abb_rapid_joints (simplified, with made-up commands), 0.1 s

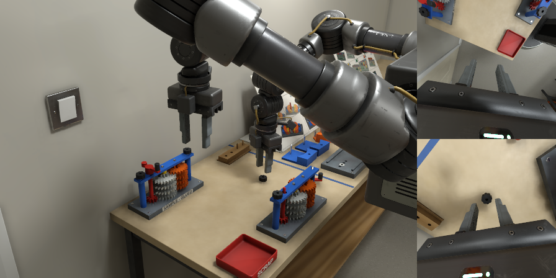R joints 97 11 -121 90 -60 6 102, 536 -118 855, 0 0 -100, -92 39 0, 36. L joints 130 32 -119 112 -72 28 85, 487 252 1098, 0 0 -100, -98 -18 0, 41. Torso joints 737. Base. Camera -69 867 1487, 58 -69 -42, -77 -64 -2
T_ROB_R: MoveAbsJ [96.8,10.9,-121.2,90.3,-60.0,6.4,102.4], v10, fine, tool0;
T_ROB_R: g_MoveTo 36.5;
T_ROB_L: MoveAbsJ [129.8,32.5,-119.4,112.1,-71.9,27.9,85.5], v10, fine, tool0;
T_ROB_L: g_MoveTo 41.2;
Set_torso [737.5];
Set_base [0.0,0.0,0.0];

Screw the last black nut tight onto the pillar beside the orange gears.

T_ROB_R: MoveAbsJ [94.4,10.4,-122.1,88.3,-58.8,5.1,100.8], v150, fine, tool0;
T_ROB_L: MoveAbsJ [129.7,32.4,-119.4,112.0,-71.9,28.0,85.4], v10, fine, tool0;
T_ROB_L: g_MoveTo 41.8;
